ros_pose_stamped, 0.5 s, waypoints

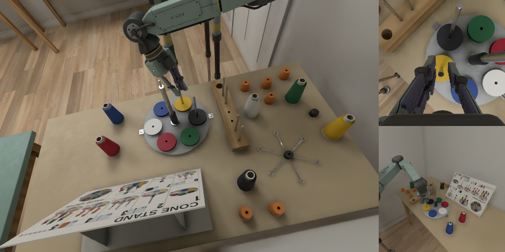R 571 -130 118, 30 30 -91, 70 -71 0, 22. Base. Camera 1045 -108 646, -50 -2 -87, 18 97 -13
pose: {position: {x: 0.5708, y: -0.1302, z: 0.1178}, orientation: {x: -0.903, y: -0.371, z: -0.198, w: 0.083}}
gripper: {position: 0.0218}
base: {forward: 0.0000, left: 0.0000, turn_left: 0.000}

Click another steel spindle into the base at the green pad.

pose: {position: {x: 0.5898, y: -0.1056, z: 0.1870}, orientation: {x: -0.920, y: -0.332, z: -0.198, w: 0.073}}
base: {forward: -0.0006, left: -0.0003, turn_left: 0.000}
